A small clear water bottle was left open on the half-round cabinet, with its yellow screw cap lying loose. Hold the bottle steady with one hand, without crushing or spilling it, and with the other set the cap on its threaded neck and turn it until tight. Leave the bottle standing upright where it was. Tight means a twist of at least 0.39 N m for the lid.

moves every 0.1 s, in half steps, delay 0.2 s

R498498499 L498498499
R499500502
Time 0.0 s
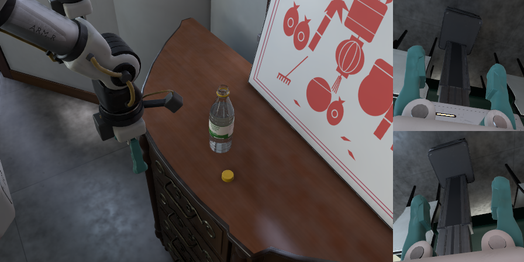C547 R470644363500600500547500412072e421539331 L442627425500600500547500412072e375538405

R505502510505498498500
R515508524511496493500
R528514541517494489500
R543520559522494484500
R558524573529494478500
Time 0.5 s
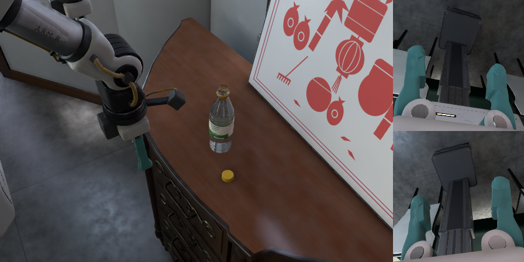C547 R472645366502600505549503413072e422539332 L442627425500600500547500412072e375538405

R571526581533492471500e547524529
R583528585533494465500e552532535
R597530582530498455500e557540536
R607532570524504447500
R613532553516510440500e563558538
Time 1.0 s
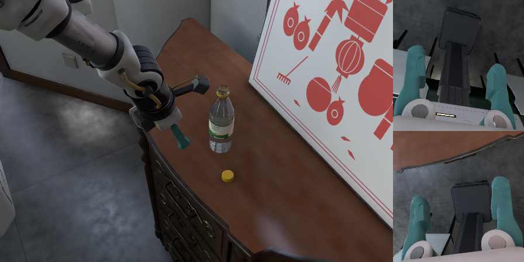C547 R490653386524593529556512418072e433545338 L442627425500600500547500412072e375538405

R616536531507516437500e564570541
R613540503493526434500e562580542
R605542477478536435500e559592543
R588542454466550444500e552600539
R559540446462560468500e545598528
